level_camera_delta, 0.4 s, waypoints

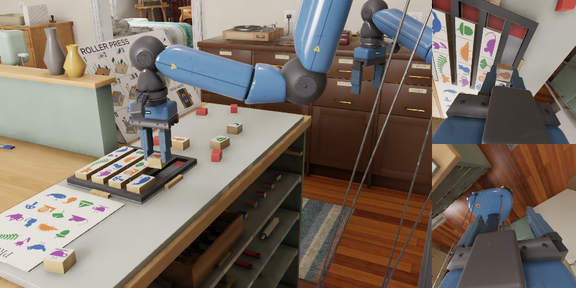R 454 350 1317, 0 100 0, 81 0 59, 94. L -142 380 898, 1 100 1, 93 0 -37, 33. Base. Camera 456, -1 37 93, 100 3 0

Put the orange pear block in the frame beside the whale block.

R500500500 L495512481499514501491 B500500500
